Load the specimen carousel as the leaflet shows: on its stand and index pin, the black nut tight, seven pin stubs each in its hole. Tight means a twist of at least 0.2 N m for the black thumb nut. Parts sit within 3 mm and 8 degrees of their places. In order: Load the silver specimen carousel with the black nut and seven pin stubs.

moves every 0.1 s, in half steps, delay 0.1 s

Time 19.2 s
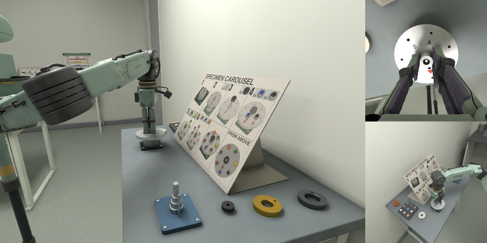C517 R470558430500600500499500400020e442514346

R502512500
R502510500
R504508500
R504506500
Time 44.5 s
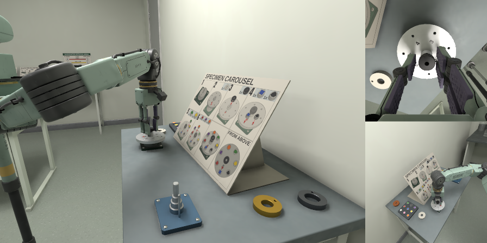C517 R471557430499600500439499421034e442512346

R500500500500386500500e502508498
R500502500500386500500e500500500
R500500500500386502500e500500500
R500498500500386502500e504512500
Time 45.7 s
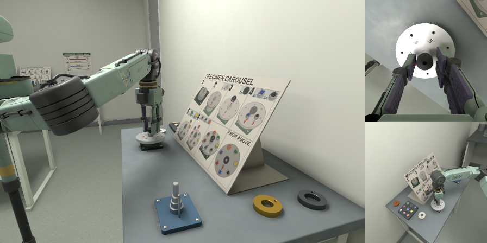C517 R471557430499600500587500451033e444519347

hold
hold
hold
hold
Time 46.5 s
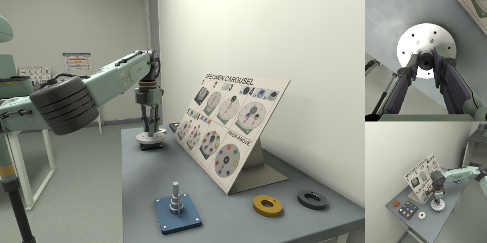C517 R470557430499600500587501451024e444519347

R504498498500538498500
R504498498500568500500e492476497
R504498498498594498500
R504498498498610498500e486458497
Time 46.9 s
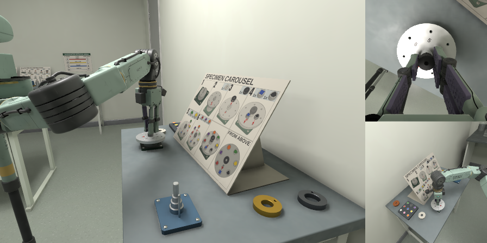C517 R470557430499600500577501437024e443517347

R504498498498616498500
R502498498498614498500e484456499
R502498498498614498500
R502498498498616498500e482452503
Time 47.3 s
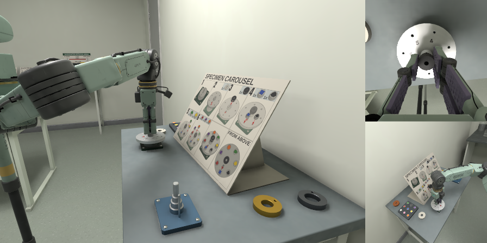C517 R470557430499600500504500400024e441510346

R502498498498616500500
R502498498498614500500e496484504
R502498500498612500500
R502498500498614500500e504504504
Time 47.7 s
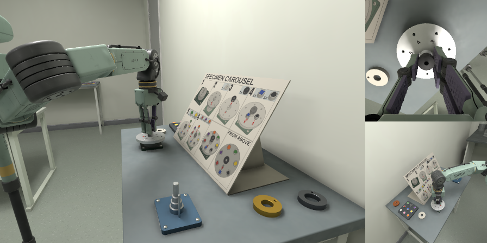C517 R470558430500600500438500422024e438503346

R502498500498612500500
R502498500498616500500e504504504
R502498500498614500500
R502498500498612500500e504506502
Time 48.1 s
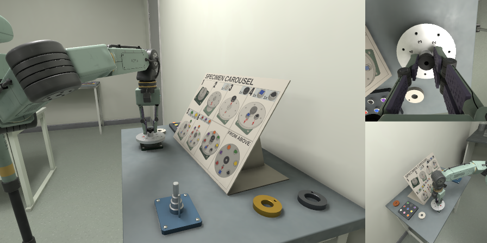C517 R470558430500600500401500490024e438503346

R502498500500612500500
R502498500500614500500e502502502
R502498500500614500500e500496502
R502498500500612500500e498494502
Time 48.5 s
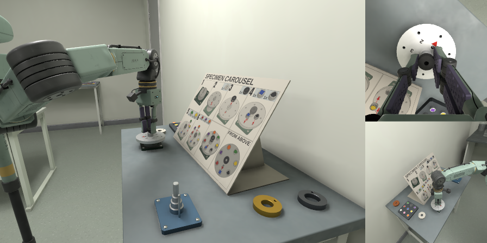C517 R470558430499600500430500572024e438503346

R504498500498614498500e500498502
R504498500498616498500e500498502
R504498500498614498500e504504502
R504498500498612498500
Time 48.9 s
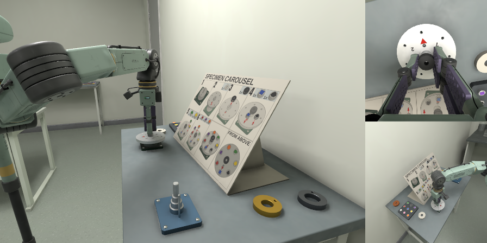C517 R470558430499600500503500600024e438503346

R504498500498614498500e502500502
R504498500498612500500
R504498500498614500500e504506502
R504498500498612500500
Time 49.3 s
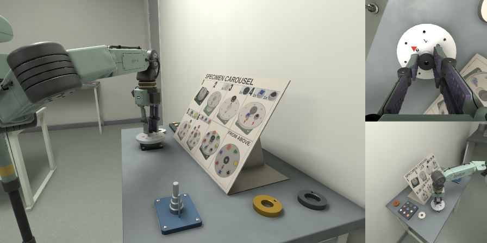C517 R470558430499600500573500568024e438503346

R504498500498606500510
R504498500498570500500
hold
hold
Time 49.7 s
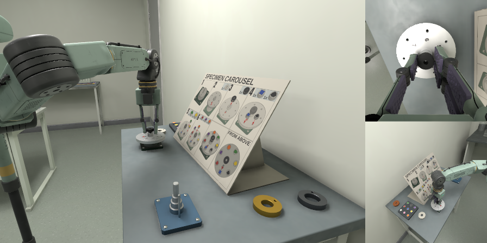C517 R471557430499600500600501506030e437500346

R500500500500496500500
R500500500500484500500
R500502500500466500500
R500502500500434500500
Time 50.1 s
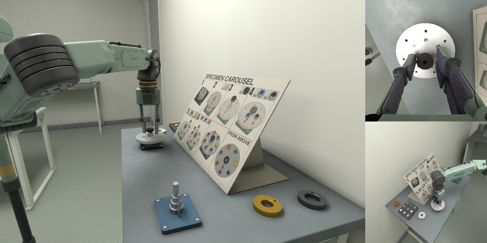C517 R471557430499600500600501509034e437500347

R500500500500404500500
R500500500500392500500e516538499
R500500500500386500500
R500500500500386500500e514538501
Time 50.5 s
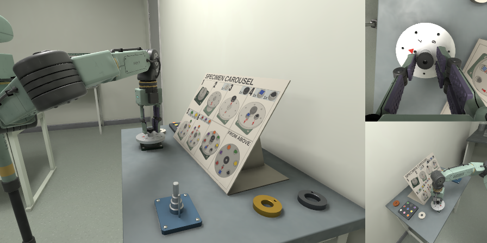C517 R471557430499600500578501562034e440508346

R500500500500388502500e510528501
R500500500500388500500e500500500
R500500500500386500500e500502498
R500500500500386500500e500498500
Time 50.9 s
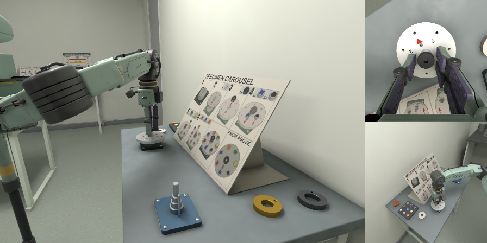C517 R471557430500600500510500600034e442512346

R500502500500388502500e500500500
R500500500500386502500e500498500
R500500500500388500500e498494500
R502500500502388500500e500504498
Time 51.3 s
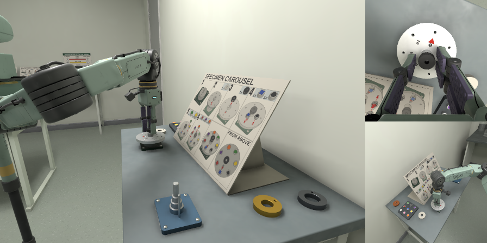C517 R471558430499600499435500576034e442513346

R500500500500388500500e498500496
R500500500500386500500e500500500
R500500500500386500500e502506500
R500500500500388502500e500498500
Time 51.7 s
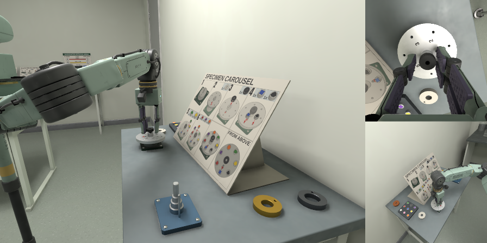C517 R471557430500600499400500507034e442512346

R500500500500386502500e500500500
R500498500500388500500e498494500
R500500500502388500500e498498498
R500500500502386500500e502508500
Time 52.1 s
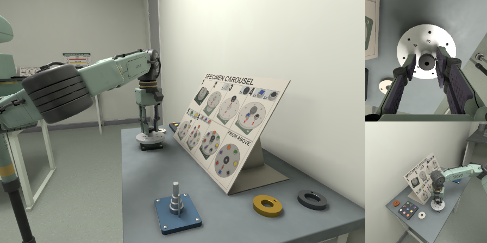C517 R471557430499600499425499434034e442513347

R500500500500386500500e500498500
R500502500500386500500e500500500
R500500500500388500500e502504502
R500500500500388502500e500500500
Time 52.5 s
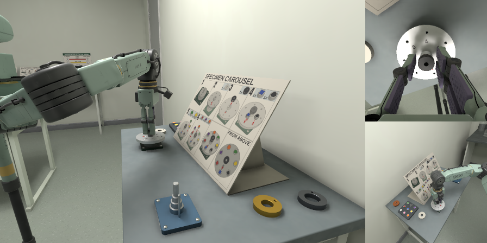C517 R471557430500600499495499400034e442512346

R500500500500386502500e502504500
R500500500500388500500e506518502
R500500500502396500500
R500500500500430500500
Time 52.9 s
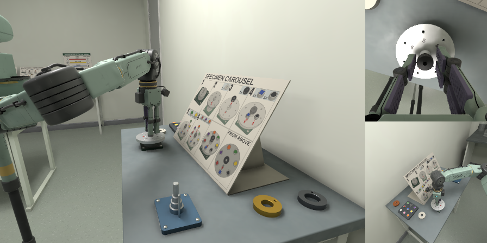C517 R471558430499600499560500420034e443514347

R500500500500472500500
hold
R500500500500500500466
hold
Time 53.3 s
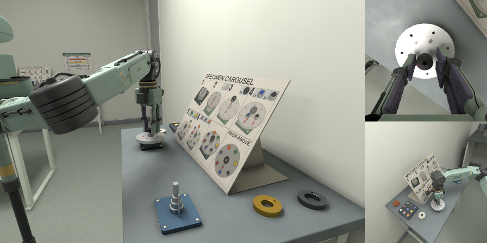C517 R471558430500600500587500451034e444518347

hold
hold
hold
hold
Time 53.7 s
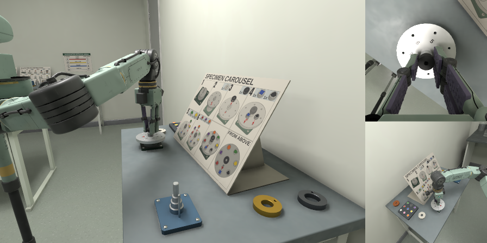C517 R470558430500600499587500451025e444518347

hold
hold
hold
hold
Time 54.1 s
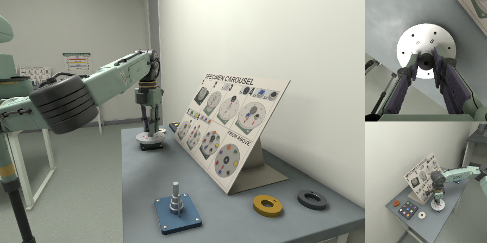C517 R470558430500600499587500451024e444518347

R504500498500516500500e496488498
R504500498500536500500
R504500498500570500500e492476497
R504500498500598500500
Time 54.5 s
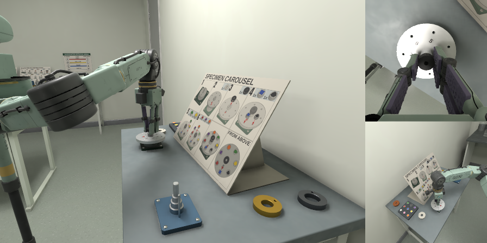C517 R470558430500600499582500443024e443516347

R504500498500612500500e486462497
R504500498500614500500
R504500498498616498500e484456499
R504500498498614498500e484456501
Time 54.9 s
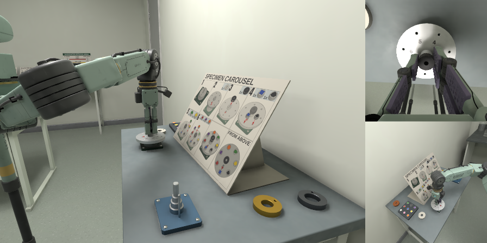C517 R470558430499600500523500403024e441510346

R502500498498614498500
R502498498498616500500e494482504
R502498500498614500500
R502498500498616500500e502502502
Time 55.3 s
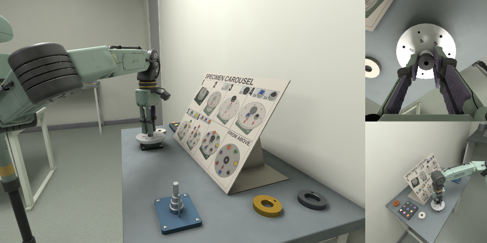C517 R470558430499600500447500415024e438504346

R502498500498616500500
R502498500498614500500e502500502
R504498500498614500500e502498504
R504498500498616500500
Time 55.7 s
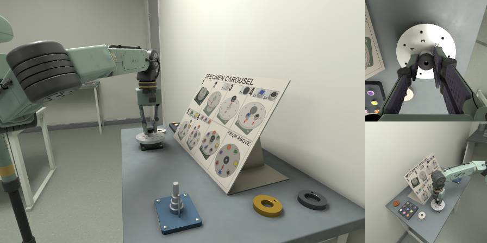C517 R470558430500600500402500478024e438503346

R504498500498614500500e500498502
R504498500498616500500e500498500
R504498500500614498500e504508500
R504498500500616498500
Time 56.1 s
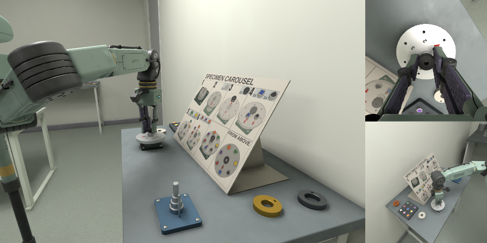C517 R470558430499600499417499555024e438503346

R504498500498612498500e502502502
R504498500498614498500
R504498500498616498500e504506502
R504498500498614498500
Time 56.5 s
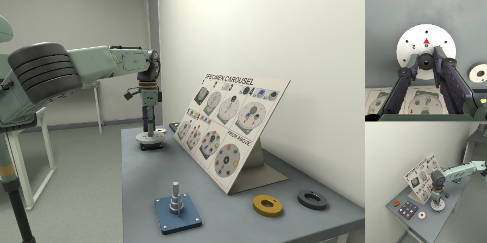C517 R470558430499600500482500598024e438503346

R504498500498614498500e500498502
R504498500498614498500e498494502
R506498500496616498500e504504504
R506498500496614498500e502498504
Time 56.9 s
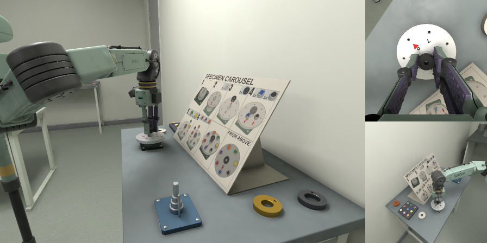C517 R470558430499600501549500587024e438503346

R506498500498614498500
R504498500498606500510
R504498500498572500500
R504498500
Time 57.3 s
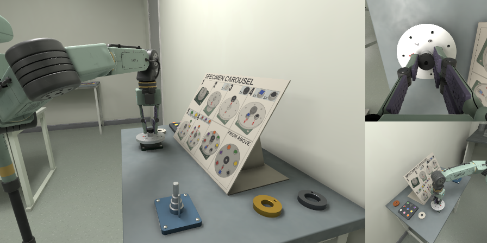C517 R470558430499600500598501518025e437501346

R502500500500506498500
R500500498500498498500
R500500498500484500500
R500502500500464500500e504508500
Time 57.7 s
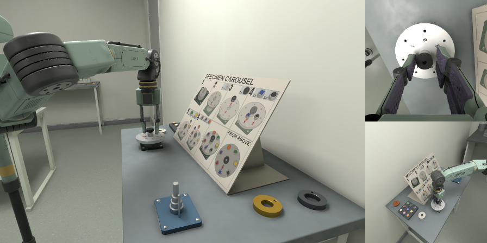C517 R471558430500600500600500505034e437500347

R500502502500434500500
R500500500500406500500
R500500500500390502500e518542497
R500502500500386502500
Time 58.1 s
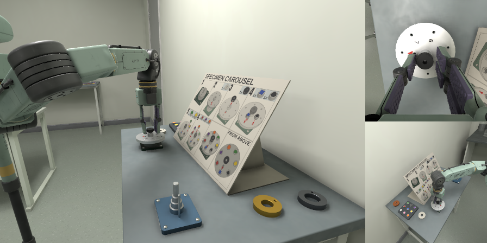C517 R471558430500600500589500546034e439504346

R500500500500386500500e514536501
R500500500500388500500
R500500500500386500500e506514504
R500500500500388500500e500500500
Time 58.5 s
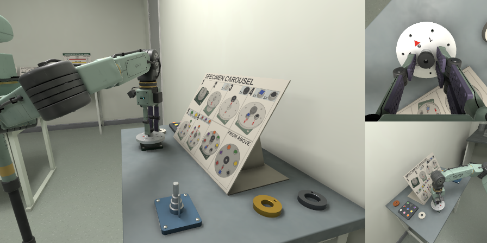C517 R471558430500600500528500596034e442512346

R500500500500388500500e502506500
R500500500500388502500e500498500
R500502500500386502500e500498500
R500500500500388500500e496490498
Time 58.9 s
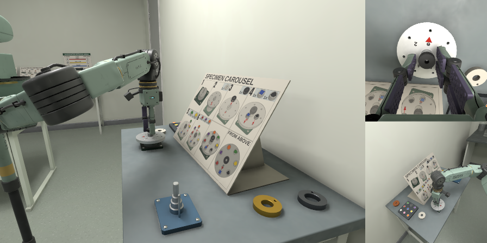C517 R471558430499600500451500587034e442513346

R500500500502386500500e498498498
R500500500500388500500e502510498
R500500500500386500500e500500500
R500500500500386502500e500500500
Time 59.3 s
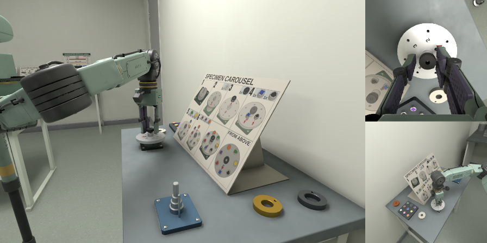C517 R471558430500600500404500527034e442513346

R500498500500386502500e502502502
R500500500502388500500e498498498
R500500500502388500500e500502500
R500500500500388500500e498492500
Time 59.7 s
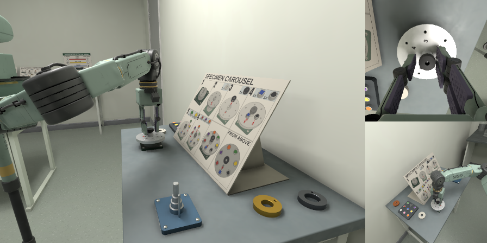C517 R471558430499600500414499449034e442513346

R500500500500388500500e500498502
R500500500500388500500e502504500
R500500500500388500500e500500500
R500500500500388502500e502504500
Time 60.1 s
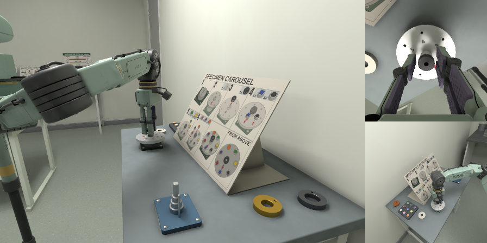C517 R471558430500600499476499403034e442513346

R500500500500386502500e498498498
R500500500502384502500e498498498
R500500500502388500500
R500500500502396500500e508526501
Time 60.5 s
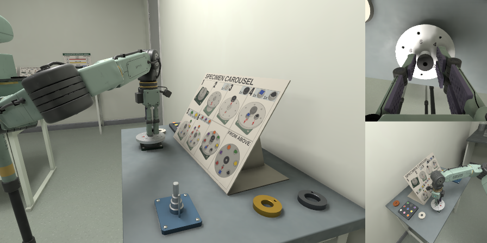C517 R471558430499600499544500410034e442512347

R500502500500432500500
hold
R500498500500496500500
R500500500500500500466
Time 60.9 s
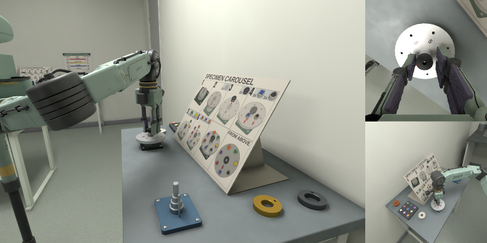C517 R471558430500600500587500451034e443516347

hold
hold
hold
hold
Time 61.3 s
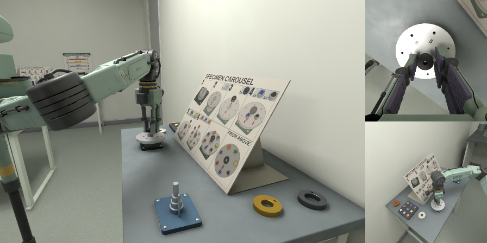C517 R471558430499600500587500451029e443516347

hold
hold
hold
hold
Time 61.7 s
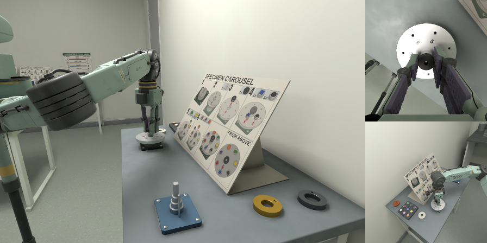C517 R470558430499600500587501452024e443516347

hold
R504500498500516500500
R504500498500536500500
R504500498500568498500e492476499
